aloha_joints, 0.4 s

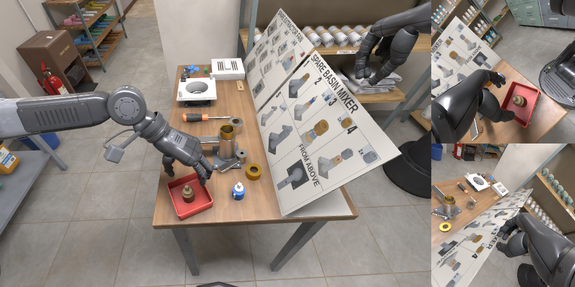R joints 106 48 -75 94 90 -80 19, 521 -192 333, 0 0 -100, 87 49 0, 10, tips 15 34 124, 24 60 125, 6 59 125, -10 41 66, -22 39 59. L joints 91 63 -96 120 109 -54 -40, 352 158 106, 0 0 -100, -1 100 0, 69, tips 15 -4 125, 24 -88 126, 6 -88 125, -10 -41 61, -22 -39 55. Torso joints 306. Base. Head 13 46. Camera 85 18 547, 66 16 -74, 23 -97 -1
[1.594, 1.095, -1.682, 2.098, 1.905, -0.940, -0.702, 0.72, 0.015, -0.004, 0.125, 0.024, -0.088, 0.126, 0.006, -0.088, 0.125, -0.010, -0.041, 0.061, -0.022, -0.039, 0.055, 1.851, 0.832, -1.311, 1.633, 1.566, -1.390, 0.333, 0.11, 0.015, 0.034, 0.124, 0.024, 0.060, 0.125, 0.006, 0.059, 0.125, -0.010, 0.041, 0.066, -0.022, 0.039, 0.059, 0.306, 0.000, 0.000, 0.000, 0.230, 0.800]

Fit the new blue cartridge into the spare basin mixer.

[1.770, 1.083, -1.729, 2.255, 1.428, -0.890, 0.326, 0.80, 0.015, -0.001, 0.125, 0.024, -0.093, 0.126, 0.006, -0.092, 0.125, -0.010, -0.040, 0.066, -0.020, -0.038, 0.057, 1.854, 0.832, -1.310, 1.632, 1.567, -1.393, 0.332, 0.11, 0.015, 0.035, 0.125, 0.023, 0.059, 0.125, 0.006, 0.060, 0.125, -0.010, 0.041, 0.066, -0.021, 0.039, 0.059, 0.305, 0.000, 0.000, 0.000, 0.229, 0.800]
